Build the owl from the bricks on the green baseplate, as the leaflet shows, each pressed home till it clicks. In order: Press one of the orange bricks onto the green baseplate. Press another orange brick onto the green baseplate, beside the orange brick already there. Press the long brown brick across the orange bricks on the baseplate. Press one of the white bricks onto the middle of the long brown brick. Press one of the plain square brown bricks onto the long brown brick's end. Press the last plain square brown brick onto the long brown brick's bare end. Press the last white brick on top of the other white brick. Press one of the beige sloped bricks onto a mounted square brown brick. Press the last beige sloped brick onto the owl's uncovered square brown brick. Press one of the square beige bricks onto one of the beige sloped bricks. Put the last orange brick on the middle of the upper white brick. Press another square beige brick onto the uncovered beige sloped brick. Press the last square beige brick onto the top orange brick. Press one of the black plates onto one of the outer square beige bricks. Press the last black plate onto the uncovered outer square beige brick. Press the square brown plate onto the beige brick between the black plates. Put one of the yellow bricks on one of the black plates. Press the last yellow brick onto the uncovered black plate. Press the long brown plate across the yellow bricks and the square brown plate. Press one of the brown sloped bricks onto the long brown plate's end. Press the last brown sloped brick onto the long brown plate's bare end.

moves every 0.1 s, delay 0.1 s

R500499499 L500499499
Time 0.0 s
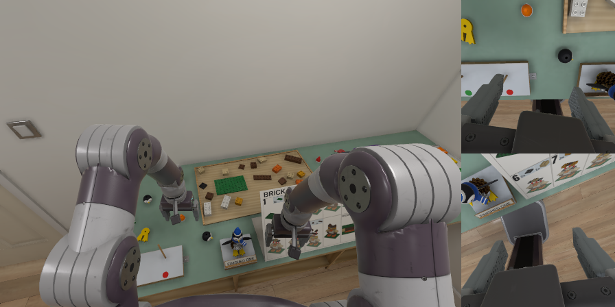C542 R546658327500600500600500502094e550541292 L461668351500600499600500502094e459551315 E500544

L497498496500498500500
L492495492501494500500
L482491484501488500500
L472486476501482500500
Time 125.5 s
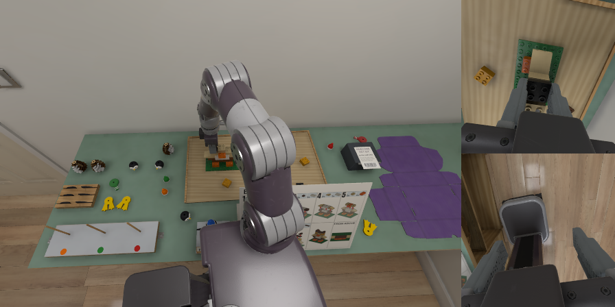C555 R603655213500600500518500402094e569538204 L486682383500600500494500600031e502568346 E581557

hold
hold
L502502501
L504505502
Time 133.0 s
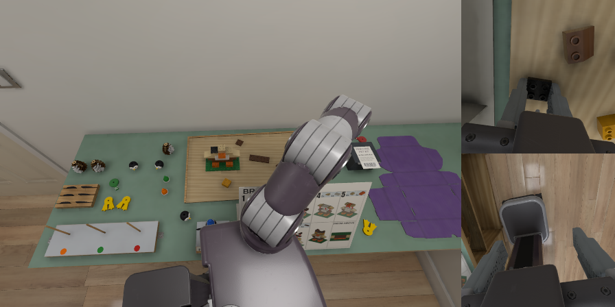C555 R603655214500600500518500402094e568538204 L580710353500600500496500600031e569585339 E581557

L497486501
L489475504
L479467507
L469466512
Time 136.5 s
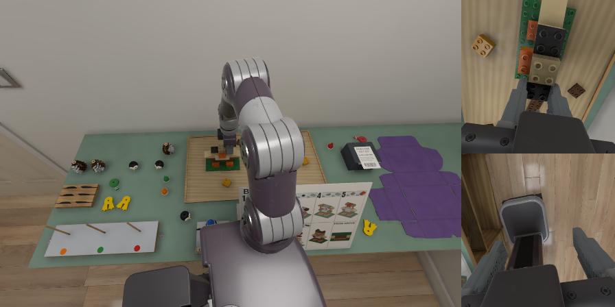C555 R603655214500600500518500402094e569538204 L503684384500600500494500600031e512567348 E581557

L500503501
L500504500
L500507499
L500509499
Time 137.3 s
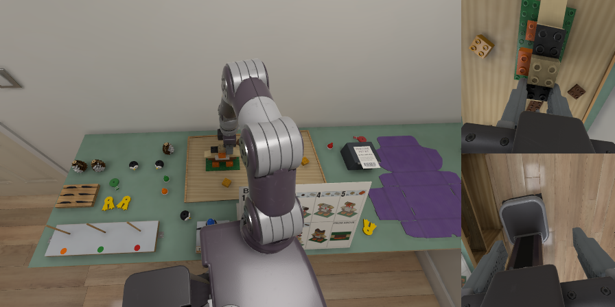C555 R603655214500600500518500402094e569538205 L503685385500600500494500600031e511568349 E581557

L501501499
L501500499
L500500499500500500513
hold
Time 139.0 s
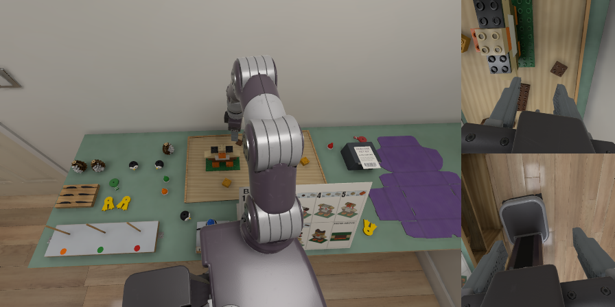C555 R603655214500600500518500402094e569538204 L511680403500600499521501598048e518575357 E581557

L510544520501517500500
L506543512501514500500
L503534505502509499500
L501521501502505499500
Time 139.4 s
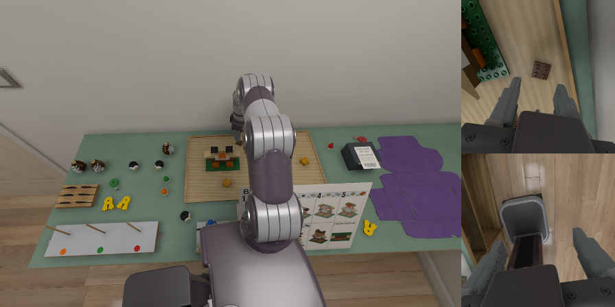C555 R603655213500600500518500402094e569538204 L515696410500600499541501591048e520589362 E581557

L499509499
L499502499
hold
hold
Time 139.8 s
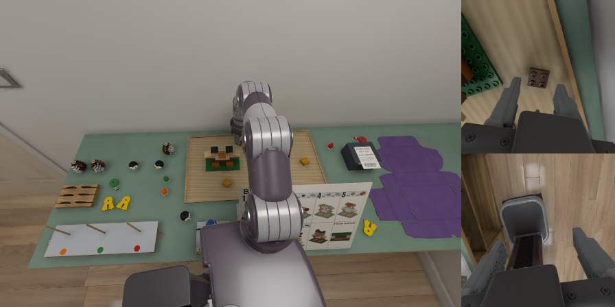C555 R603655213500600500518500402094e569538204 L515702411500600500545500589048e519594363 E581557

L500509499
L500517500
L500518500
L500513500500500501496
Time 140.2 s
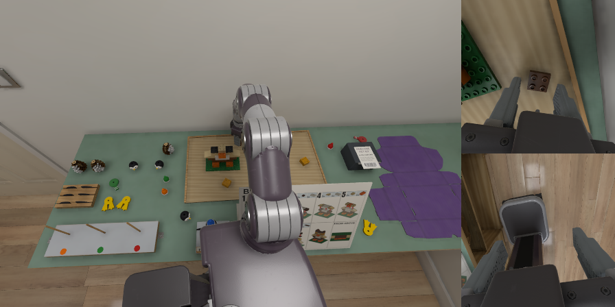C555 R603655213500600500518500402094e569538204 L515707411500600500545500589048e519599364 E581557

L500508499
L500503498
hold
hold
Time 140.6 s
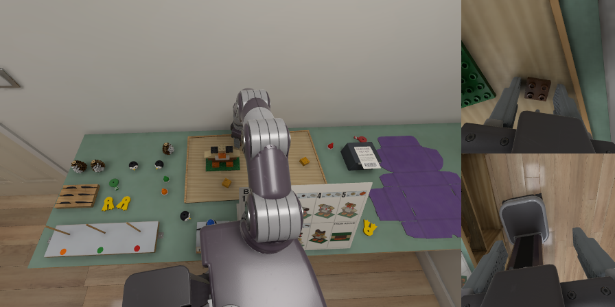C555 R603655213500600500518500402094e569538204 L515710411500600500545500589048e519601364 E581557

hold
L500499499500500500477
hold
hold
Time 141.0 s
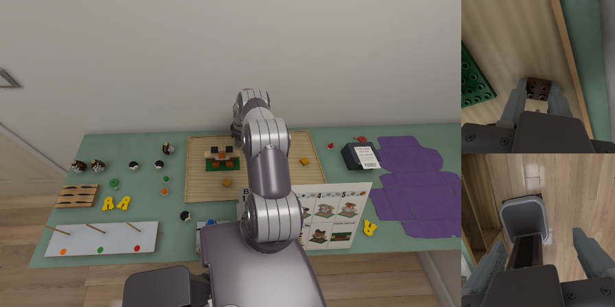C555 R603655213500600500518500402094e569538204 L515710411500600500545500589031e519601365 E581557

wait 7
L499492499500501500500
L499483498500503500500
L499469497500509500500
L498457496500517500500
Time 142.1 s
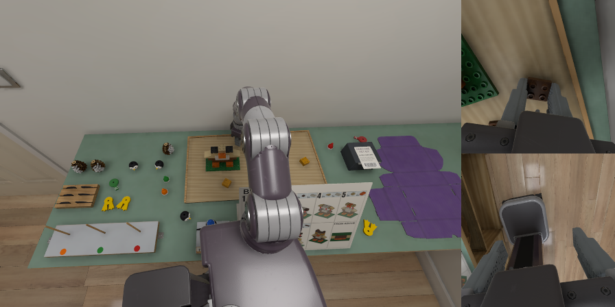C555 R603655213500600500518500402094e569538204 L515706411500600500548500588031e519594363 E581557

L495449492500523500500
L491448486499527500500
L486450480499530500500
L481455473499532500500
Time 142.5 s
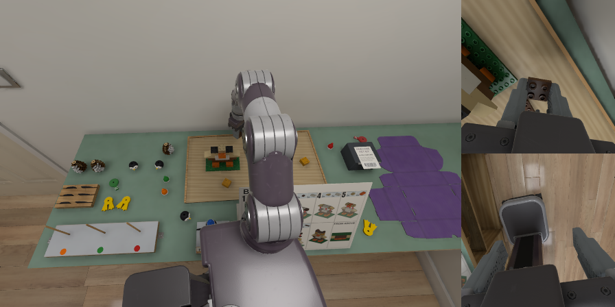C555 R603655213500600500518500402094e569538204 L512685407500600501575499566031e517575357 E581557

L475466465499532501500
L471478460499531501500
L470492459499527501500
L472504463499522501500
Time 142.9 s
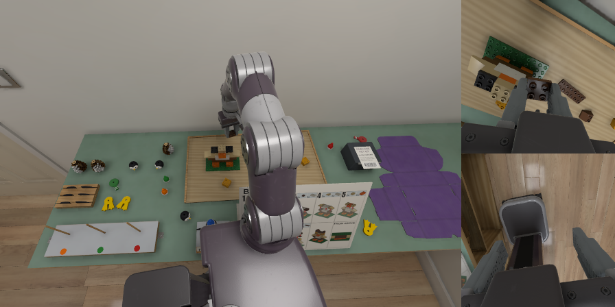C555 R603655213500600500518500402094e569538204 L502672393500600501597499526031e512562346 E581557

L481511473499515501500
L490511485499509500500
L496507494500504500500
L499502498
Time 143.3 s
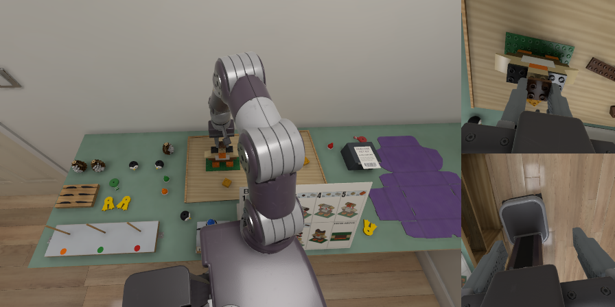C555 R603655214500600500518500402094e569538204 L495676383500600500600500507031e508563344 E581557

hold
hold
L500503498
L500506498
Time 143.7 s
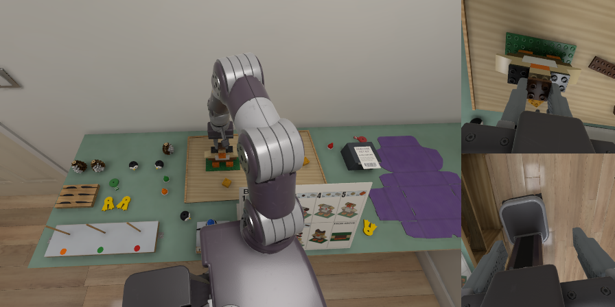C555 R603655213500600500518500402094e569538204 L495677383500600500600500506031e508563344 E581557

L501505501
L501501503
L500501501
L498500497
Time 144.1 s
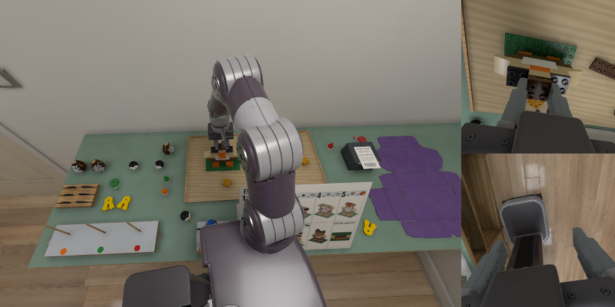C555 R603655214500600500518500402094e569538204 L495679384500600500600500506031e508564346 E581557

L500499498
L503499499
L503502500
L500505499
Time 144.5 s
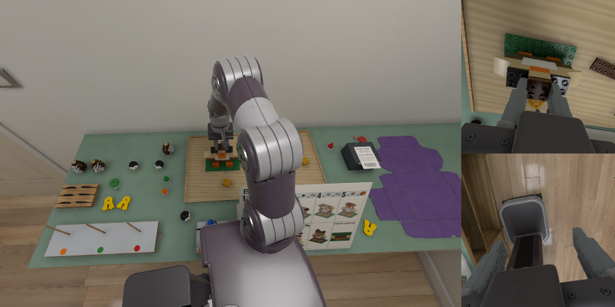C555 R603655214500600500518500402094e569538204 L495679383500600500600500506031e508564345 E581557

L500507499
L500509499
hold
hold
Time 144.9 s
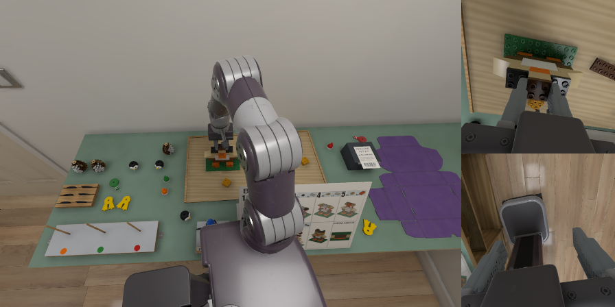C555 R603655214500600500518500402094e569538205 L495680384500600500600500506031e507565347 E581557

hold
L500504499
L500500499
hold
L500500498500500500513
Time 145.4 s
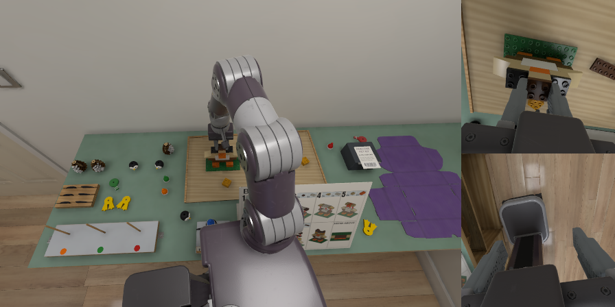C555 R603655214500600500518500402094e569538204 L495680383500600500600500506031e507565345 E581557

hold
L500499499
hold
hold
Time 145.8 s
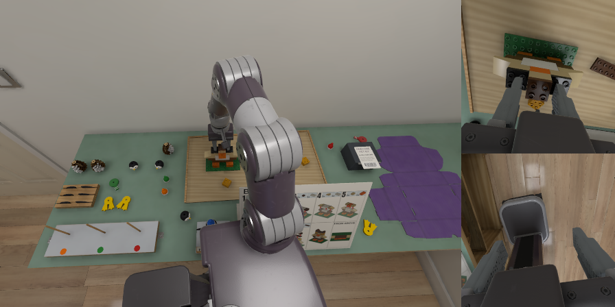C555 R603655214500600500518500402094e569538204 L495680383500600500600500506044e507565345 E581557

L500492499
L502486499
L511483499500499500500
L523485499500498500504
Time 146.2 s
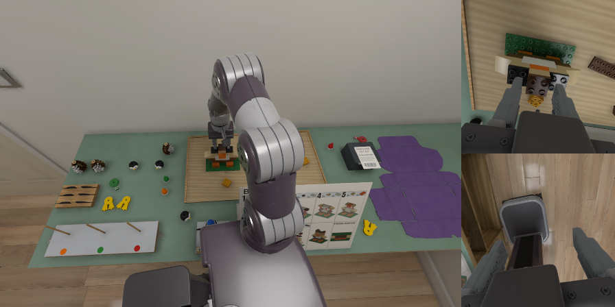C555 R603655213500600500518500402094e569538204 L497675383500600500600500507044e509561344 E581557

L539491499500496500500
L550499499500495500500
L555505499500494500500
L556508499500493499500
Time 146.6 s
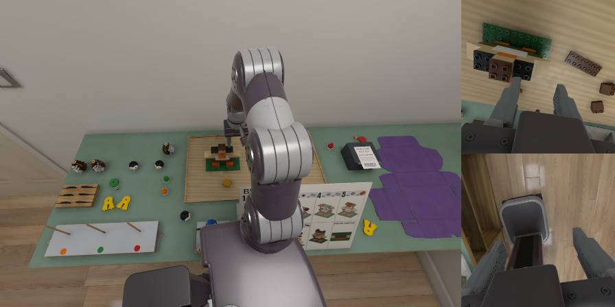C555 R603655214500600500518500402094e569538204 L513674383499600500599501513048e517559343 E581557

L555510499500493499500
L555511499500492499500
L555513499500492499500
L554514498500492498500
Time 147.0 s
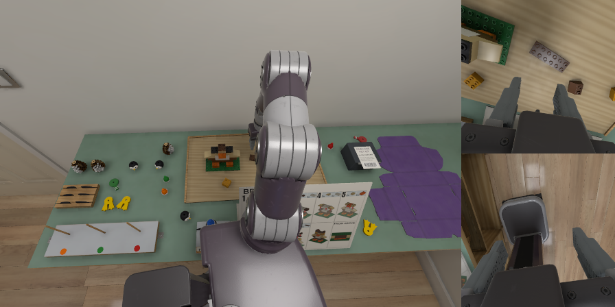C555 R603655214500600500518500402094e569538204 L536678383499600500597501524048e531561346 E581557

L555515498500492498500
L554516499500492499500
L553517499500492499500
L553518499500493499500
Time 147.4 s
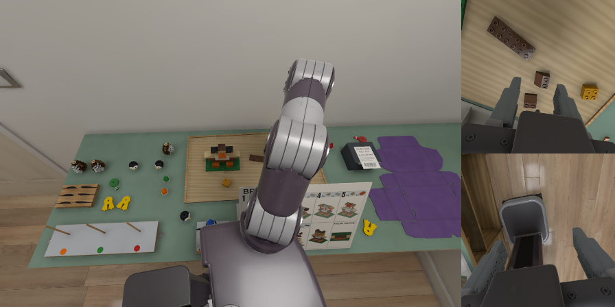C555 R603655214500600500518500402094e569538204 L558685383499600500594501535048e545568348 E581557

L553520499500493498500
L552521499501493498500
L547522499501494499500
L541522499500495499500
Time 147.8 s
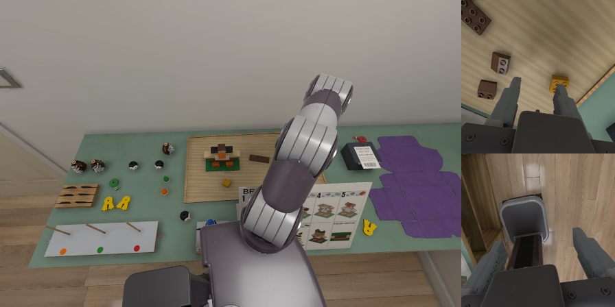C555 R603655214500600500518500402094e569538204 L583695384499600500589501545048e562581349 E581557

L528520499500497499500
L515514499
L505507499
hold
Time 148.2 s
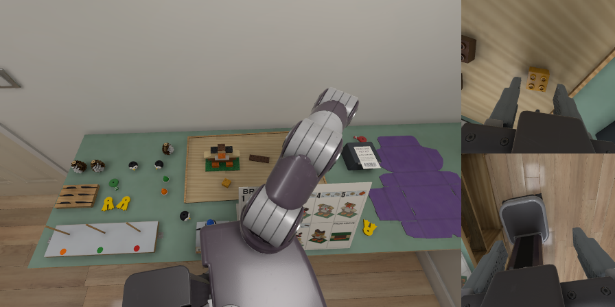C555 R603655213500600500518500402094e568538204 L591702383499600500588501548048e567589349 E581557

hold
hold
L498502500
L497504501
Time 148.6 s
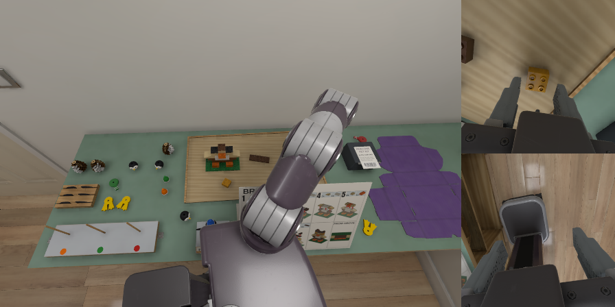C555 R603655214500600500518500402094e569538204 L591703384500600500588500548048e567589350 E581557

L497507500
L498509500
L499510499
L499509499501500500496
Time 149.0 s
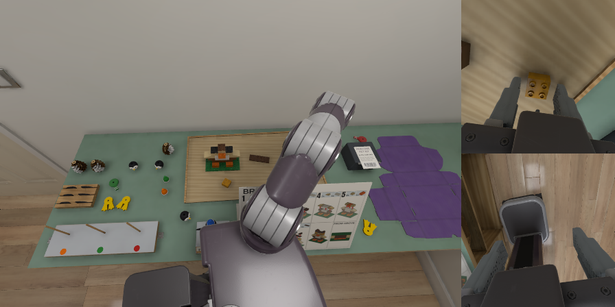C555 R603655214500600500518500402094e569538204 L590706384500600500588500548048e567592350 E581557

L499506499
hold
hold
L499499499500501499477
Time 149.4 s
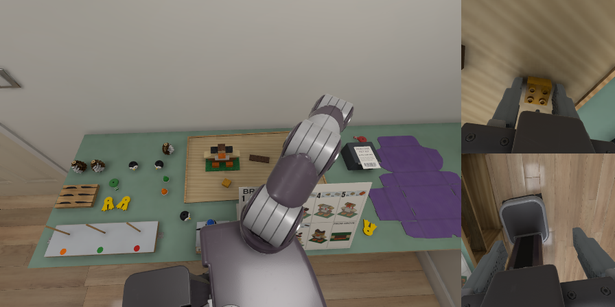C555 R603655213500600500518500402094e569538204 L590708384500600500588500548044e567594350 E581557

L500499499
L500499499500500500500
hold
hold
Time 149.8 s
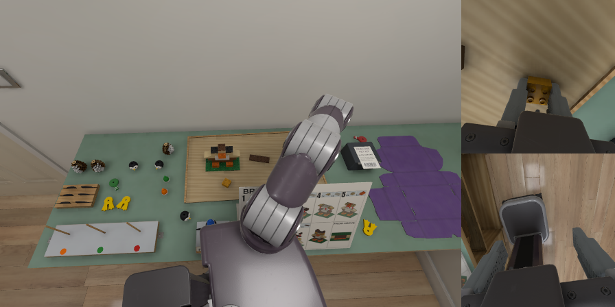C555 R603655214500600500518500402094e569538204 L590708384500600500588500547031e567594351 E581557

hold
L498493499500501500500
L496485499500503500500
L485477499500510500500
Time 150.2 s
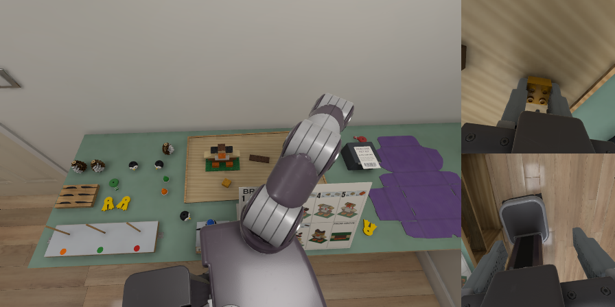C555 R603655213500600500518500402094e568538204 L590706384500600500589500545031e566592350 E581557

L472472499500517500500
L461471499500524500500
L453472499500530501500
L449475499500534501500
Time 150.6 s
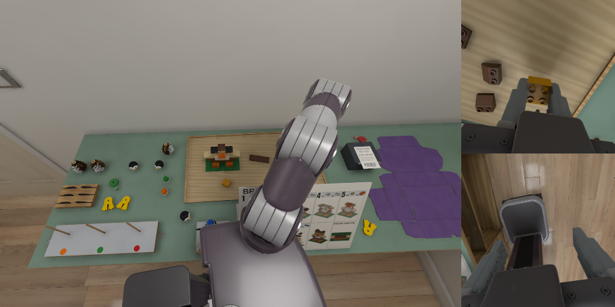C555 R603655213500600500518500402094e569538204 L577696384501600501598499519031e560582350 E581557

L448478499500536502500
L447480499500538502500
L447481499500539502500
L447482499500539501500
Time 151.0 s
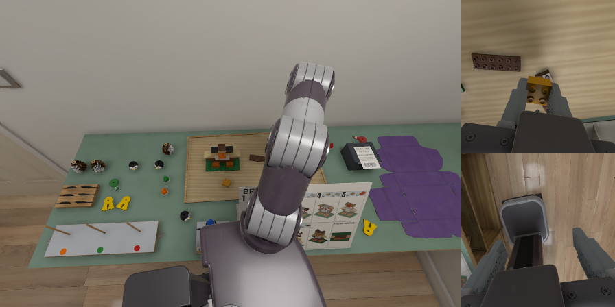C555 R603655214500600500518500402094e569538204 L556687384501600500594499466031e546571349 E581557

L446483499500540501500
L445484499500540502500
L445486499500538502500
L445487499500536501500
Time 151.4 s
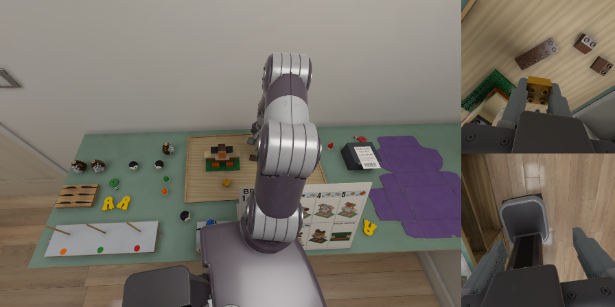C555 R603655214500600500518500402094e569538204 L531679383501600500555500416031e529563347 E581557

L446489499500534501500
L447493499501529502500
L453497499501524502500
L467502499500516501500
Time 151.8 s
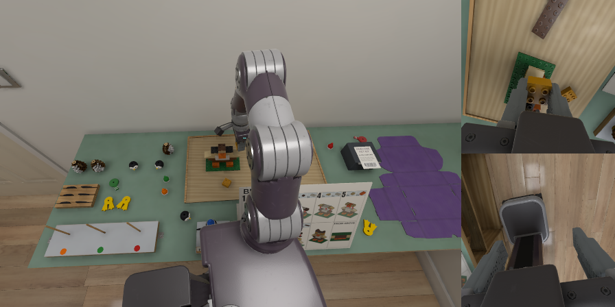C555 R603655214500600500518500402094e569538204 L509677383501600500515500401031e516561345 E581557

L481506499500510501500
hold
L498501499
hold
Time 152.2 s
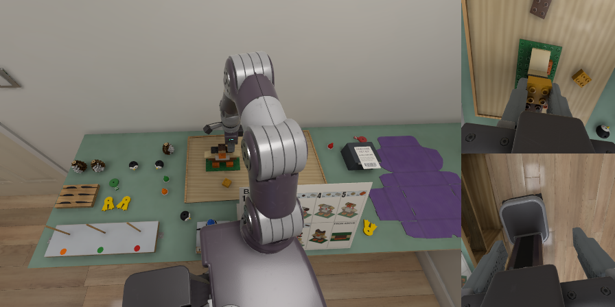C555 R603655213500600500518500402094e569538204 L505679383500600500506500400031e513563346 E581557

hold
L498502499
L496505499
L496505499
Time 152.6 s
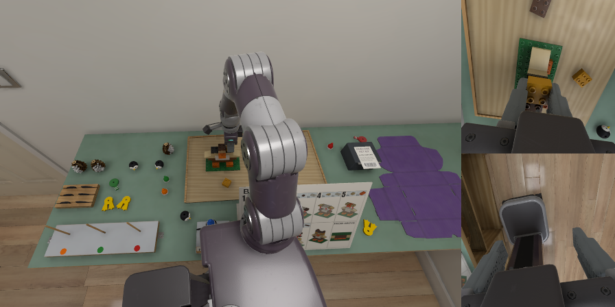C555 R603655214500600500518500402094e569538204 L504680383500600500506500400031e512564346 E581557

L497502500
L498500502
L499501503
L499503502
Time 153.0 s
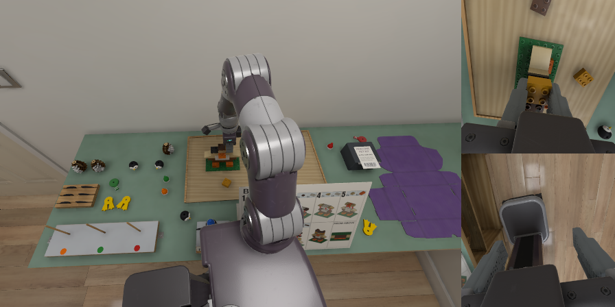C555 R603655214500600500518500402094e569538204 L503680384500600500506500400031e512565347 E581557

L500505499
L500507499
L500509499
hold
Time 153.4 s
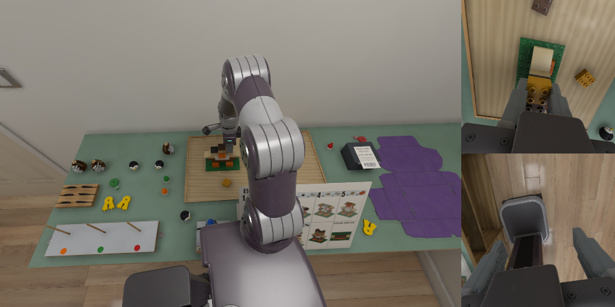C555 R603655214500600500518500402094e569538205 L503681384500600500506500400031e512565348 E581557

hold
hold
L500504499
L500500499500500500513
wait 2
